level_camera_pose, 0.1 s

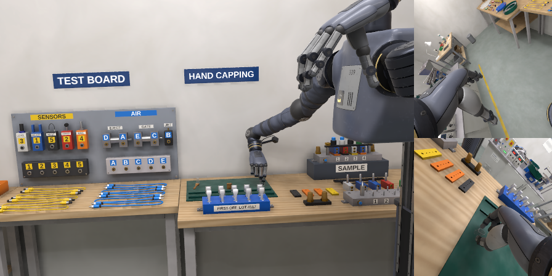R 232 481 1642, 0 100 0, 9 0 -100, 10, tips 15 29 124, 15 65 126, 6 43 74, -10 40 66, -21 39 59. L 219 20 631, 0 100 0, 100 0 4, 96, tips 15 12 123, 21 -106 124, 4 -106 125, -13 -107 122, -28 -104 102. Base. Camera 505, -1 17 99, 100 4 0
R558620660500600500509500400010t500500500i500500500m500500500r500500500l500500500 L555505408500600500600500504096t500500500i500500500m500500500r500500500l500500500 B500500500

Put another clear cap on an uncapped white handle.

hold
